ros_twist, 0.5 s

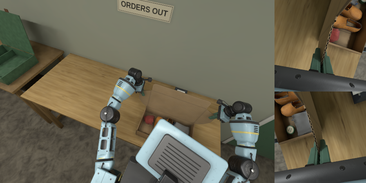R 665 -252 259, 4 37 -93, 100 -10 0, 3. L 668 252 255, 4 -37 -93, -99 -10 0, 3. Base. Camera 72 129 1071, 58 17 -79, 36 -93 6

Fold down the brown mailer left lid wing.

right_twist: {linear: {x: -0.031, y: 0.008, z: 0.000}, angular: {x: -0.01, y: -0.01, z: -0.55}}
right_gripper: {position: 0.004}
left_twist: {linear: {x: -0.030, y: -0.007, z: 0.000}, angular: {x: 0.00, y: -0.01, z: 0.56}}
left_gripper: {position: 0.004}
cmd_vel: {linear: {x: 0.000, y: 0.000}, angular: {z: 0.000}}
